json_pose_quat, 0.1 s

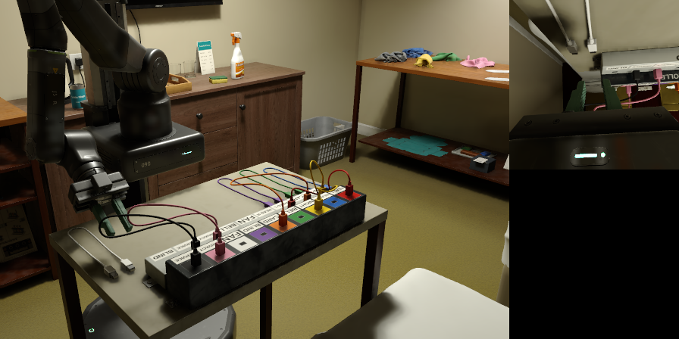R 423 -277 86, 83 0 -56, -1 100 -2, 28. Base. Camera 1253 -632 566, -70 61 -38, 66 75 0
{"arm": {"position": [0.423, -0.277, 0.086], "rotation": [0.469, -0.007, 0.883, -0.006], "gripper": 0.028}, "base": [0.000, 0.000, 0.000]}

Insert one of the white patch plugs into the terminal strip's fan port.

{"arm": {"position": [0.423, -0.276, 0.071], "rotation": [0.462, -0.004, 0.887, 0.000]}}
